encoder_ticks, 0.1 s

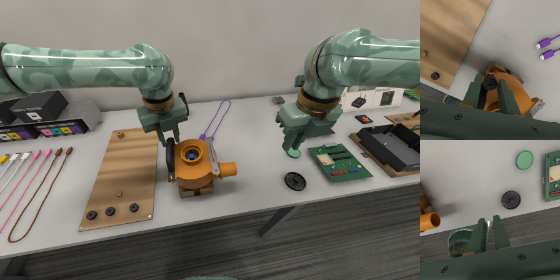R joints 121 49 -104 119 134 -104 91, 441 -210 981, 0 -2 -100, 17 -99 2, 14. L joints 113 31 -102 103 129 -99 127, 489 117 947, 0 0 -100, 45 -89 0, 29. Torso joints 259. Base. Head 0 48. Camera 179 0 1291, 67 0 -74, 0 -100 0
3429,2608,863,3398,3574,863,3078,14,3338,2397,885,3220,3518,923,3498,29,259,0,0,2048,2047,2593

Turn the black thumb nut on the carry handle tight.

3428,2607,863,3398,3574,863,3078,14,3370,2393,844,3220,3524,969,3731,29,259,0,0,2048,2047,2593
